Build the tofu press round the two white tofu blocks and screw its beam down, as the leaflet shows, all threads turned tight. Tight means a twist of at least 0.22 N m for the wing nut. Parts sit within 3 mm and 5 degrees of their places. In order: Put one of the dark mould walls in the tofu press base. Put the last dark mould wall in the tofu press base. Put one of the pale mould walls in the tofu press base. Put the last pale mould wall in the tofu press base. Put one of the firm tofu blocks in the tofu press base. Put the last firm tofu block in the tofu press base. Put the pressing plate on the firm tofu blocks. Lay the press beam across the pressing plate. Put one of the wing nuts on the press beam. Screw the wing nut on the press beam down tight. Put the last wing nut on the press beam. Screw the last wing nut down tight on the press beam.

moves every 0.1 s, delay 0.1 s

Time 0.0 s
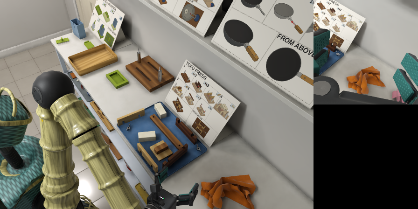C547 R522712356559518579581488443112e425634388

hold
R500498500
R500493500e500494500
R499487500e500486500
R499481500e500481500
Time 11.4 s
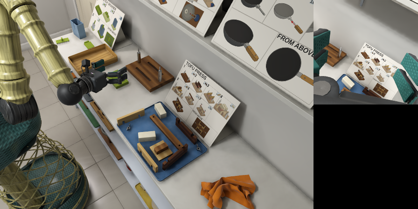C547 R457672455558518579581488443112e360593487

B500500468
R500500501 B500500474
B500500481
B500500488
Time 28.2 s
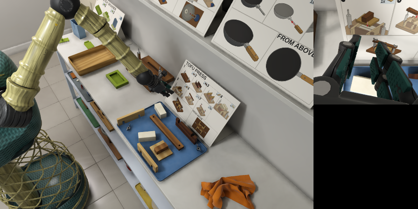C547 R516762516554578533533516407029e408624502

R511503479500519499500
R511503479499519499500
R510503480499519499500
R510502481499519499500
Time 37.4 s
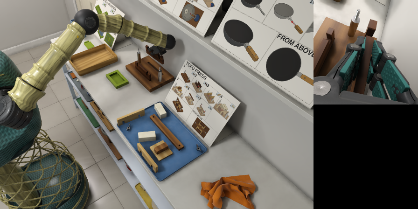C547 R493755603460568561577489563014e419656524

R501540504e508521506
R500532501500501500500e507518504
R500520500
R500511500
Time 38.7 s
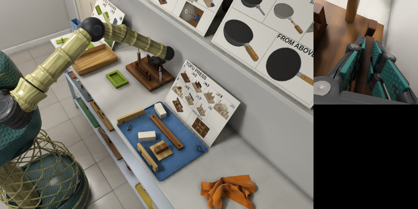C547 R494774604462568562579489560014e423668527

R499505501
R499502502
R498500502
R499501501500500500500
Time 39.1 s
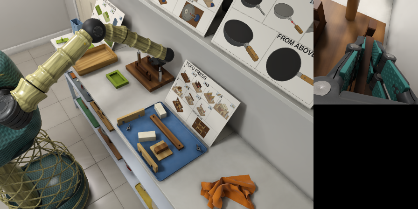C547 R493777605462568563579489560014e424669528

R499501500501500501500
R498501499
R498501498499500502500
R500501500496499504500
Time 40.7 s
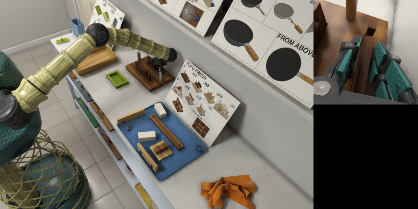C547 R494778605455567559580501560026e428675527

hold
hold
R500485500e495493502
R499469500e492483500
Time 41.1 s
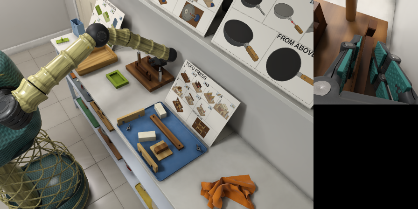C547 R494778605455567559580501560026e428675527

R496455498500499500500e489473496
R492450493500497501500e489470495
R484454483501492503500
R474462473502487505500
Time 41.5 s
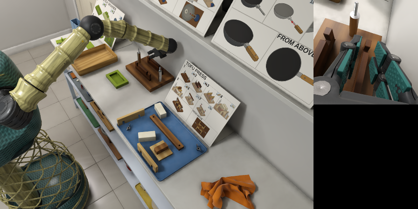C547 R492759603453567558578501563026e423665526

R469469466503483505500
R468473463503482506500e494477489
R467476461502481506500e493480491
R467477460501480506500e493481491
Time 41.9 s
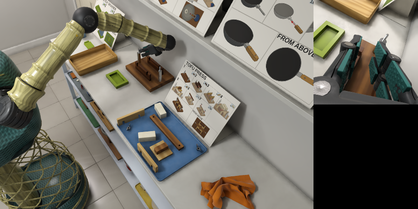C547 R478745588436560547561503579026e419652521

R470477458500480506500e499479483
R472479457500480505500e503477476
R474481455500480505500e505476471
R475482454500480504503e504477472
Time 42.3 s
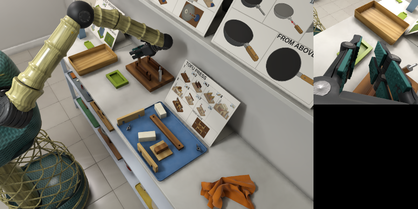C547 R465736570421555528536505593026e418641513

R477483453500480503500e505478469
R479484453500480503500e505479468
R483487452501480502500
R486490451501480501500
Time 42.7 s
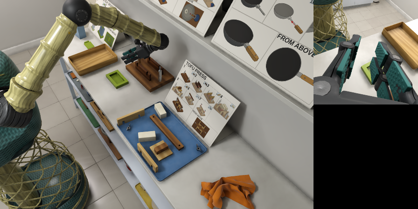C547 R455729550414551504508505600029e419631500

R488492452501480501500
R491493452502479501500
R494496452503480502500
R497498454503480502500
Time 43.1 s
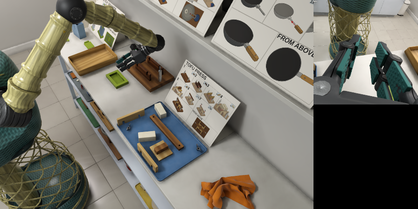C547 R451725529416550481479501598029e417623492

R499500457502480502500
R500502459502480503500
R502504460503480503500
R505505461503480502500
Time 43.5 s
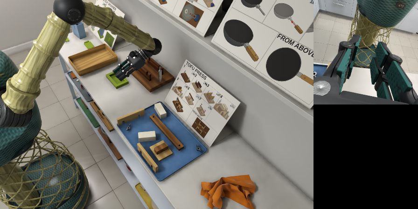C547 R450725510422548460453496588029e418620484

R506505462502480502500
R506506464502480502500
R507508465502480502500
R508509465502480501500
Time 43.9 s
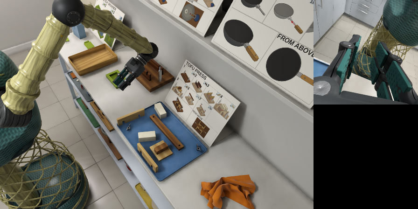C547 R453728493435548441430490570029e419617477

R510510466502480501500
R510510468502481500500
R511511469502480500500
R511511469502480499500
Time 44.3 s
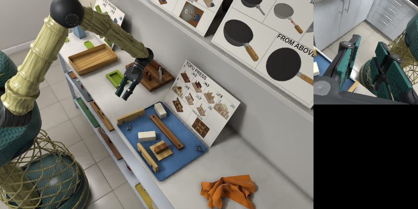C547 R457732479453549427413487548029e419616471

R512512470502480499500
R513513470503481499500
R514514471504481498500e498494480
R514514471505480498500e498493478
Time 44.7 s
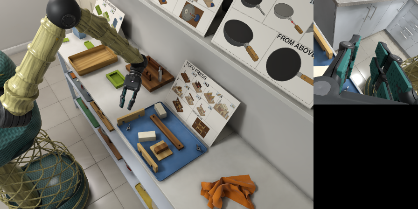C547 R463738465475553419403487521029e419613465

R514514472505480498500e497493479
R514514474505481497500e497494479
R515515474505481498500e498495477
R516516473506481498500e498495476
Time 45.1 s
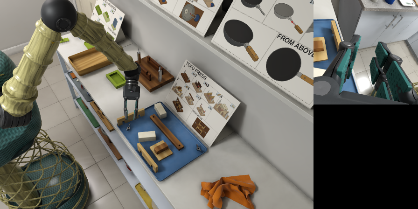C547 R469744453500559419401489492029e418610456

R517517473506481498500e499496474
R517517474506481498500e499497472
R517517475507482498500e500498470
R517518476507482499500e501499468
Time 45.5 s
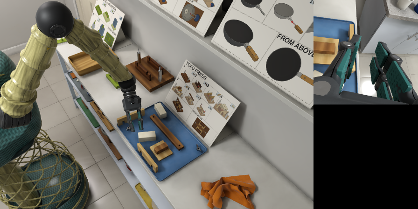C547 R476751441523565428407493464029e417609445

R515523478507483499500e507504472
R512530481506485499500e513510478
R508532489503491499500e519515491
R502530495501496500500e522517501
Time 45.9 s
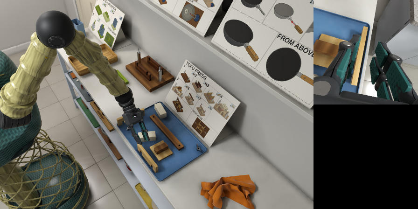C547 R482762432538571441417498444029e421611433

R500521499
R499513500
R499506500
hold
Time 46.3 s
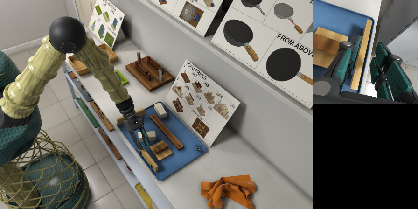C547 R482771432539571442418498443029e428617435

R500500501
hold
hold
hold
R505509493
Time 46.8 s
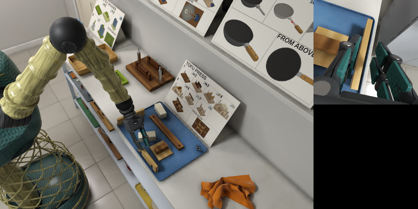C547 R483771432539571442418498443029e428617435

R511519487501499499500e516515493
R512525485e520520492
R510526486e520521495
R507521491e517518498
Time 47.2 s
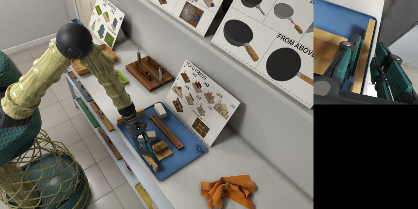C547 R486778427540572443418499442029e434623433

R503514496e512513499
R501507498e506507500
Re502503499
hold
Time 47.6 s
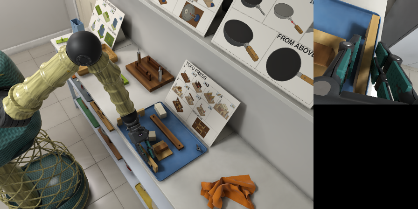C547 R488785424540571443419499442029e440628433

R499499500500500500471
R499499501
hold
hold
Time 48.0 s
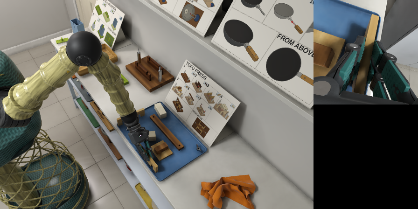C547 R488785424540571443419499442014e440628432

hold
hold
R500485500
R501470502e478478496
R500459511499497500500e471471498
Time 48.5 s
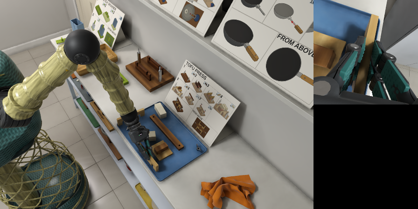C547 R489781425540572443419499442014e438626432

R500457523499494500500e469471505
R501464537499491501500e473476512
R502472545499489501500e479482516
R503477549499487501500e483486517
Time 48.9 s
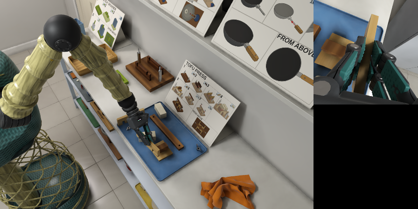C547 R489765437546571447425498433014e425615434

R502478551500486501500e484488515
R502479551500487501500e485490512
R502480552501486501500e487491510
R503482554501485502500e489492509
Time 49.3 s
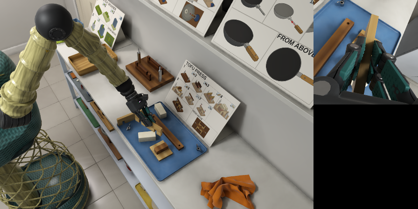C547 R490755459554572456440497420014e418609441

R502483553501485502500e491494508
R502484553502485501500e492496506
R502484554502485501500e494497506
R502486553502485502500e496498506
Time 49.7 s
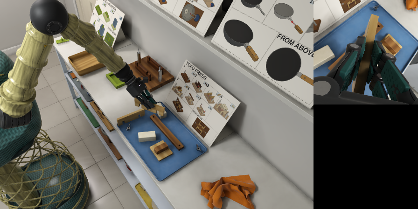C547 R491748482561574470460497409014e414606445

R502487554502484502500e499500506
R502489554502484501500e501502507
R503490555502484501500e502503509
R502491556501483501500e504504510
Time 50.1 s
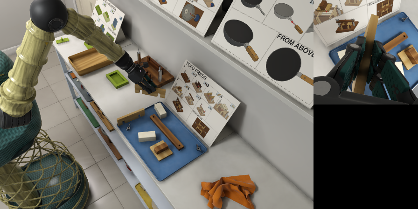C547 R492743506564576486482498402014e412606449

R502492555501483500500e505505511
R502493555501483499500e506506514
R502495555501484499500e508507515
R502495556501483499500e509509516
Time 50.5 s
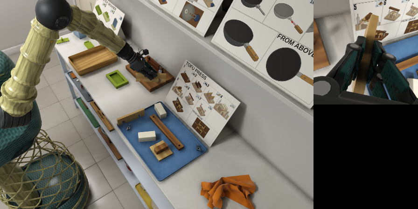C547 R493739530565576503507498400014e414608455

R502497556501483499500e509510516
R502498555501483499500e510512517
R502500555501483499500e511513518
R502501556502482498500e512514519
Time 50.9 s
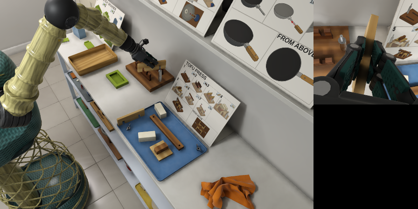C547 R494738555563575519531498405014e418612463

R503503555502482498500e513516520
R502509554502483499500e515520521
R502517548502485499500e517523522
R502531532502490499500e520526519
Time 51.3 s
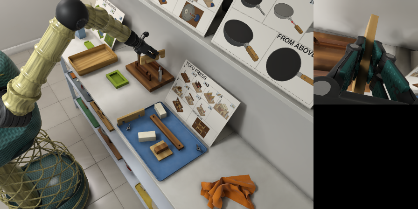C547 R495741579558573536554499416014e423619473

R502542515501495499500e524529513
R502541505
R502533500501499500500
R501522499
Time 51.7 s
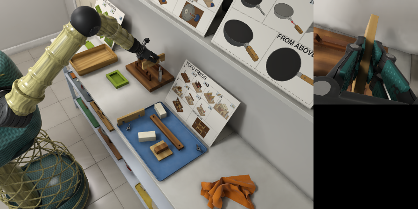C547 R496757585556573540560499420014e431631480

R500511499
R500505499
R499503500
hold
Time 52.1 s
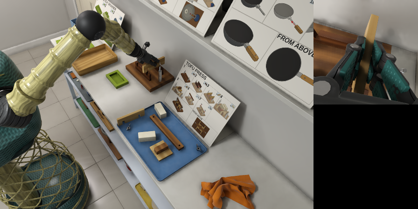C547 R496762585555572541560499420014e435635481

R500500500
R500499499
hold
hold
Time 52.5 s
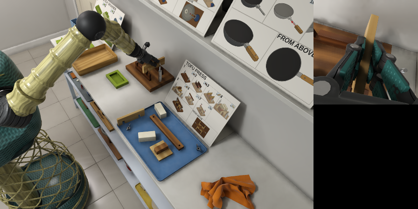C547 R496763585555572541560500420014e436635481

hold
R500505500
R500510500500499499500
R500515500
R500516500
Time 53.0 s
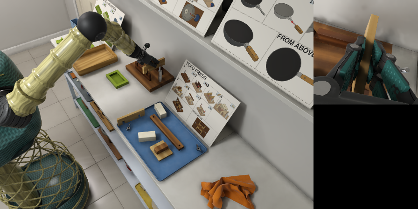C547 R496765585556572541560499420014e437637481

R500513500
R500509500
R499506500
R499505500e506506497
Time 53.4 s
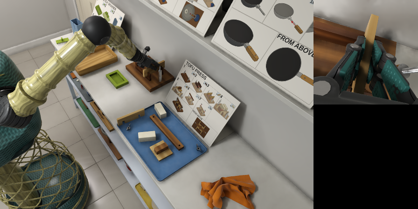C547 R496771585556572541561499420014e440641481

R500504500e506506497
R500504499e504504499
R500503500e502502500
R499501500e501501500
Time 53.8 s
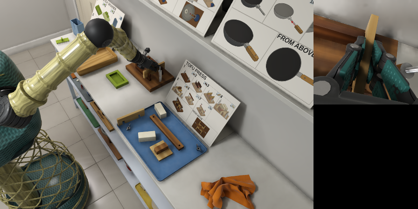C547 R496773585556572541561499420014e442644481

hold
hold
R500503500
R500507500
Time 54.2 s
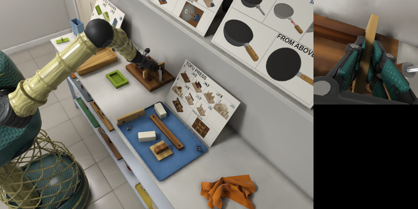C547 R496773585556572542561499420014e442644481

R500510501
R500510500
R499507500
R499504500
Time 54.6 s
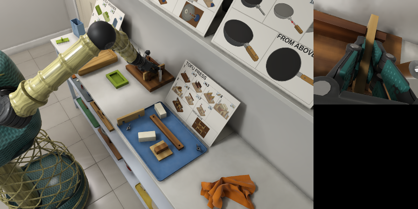C547 R496777585556572541560499420014e444647481

hold
R500501500
hold
hold
